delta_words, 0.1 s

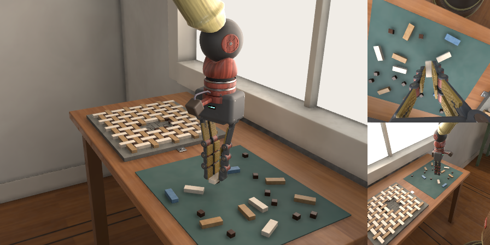R 71 406 732, 0 100 0, -78 0 62, 15. Camera 469, 0 38 93, 100 0 0

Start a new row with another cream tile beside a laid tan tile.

R left 17 up 4 away 50 cw 3 close 3
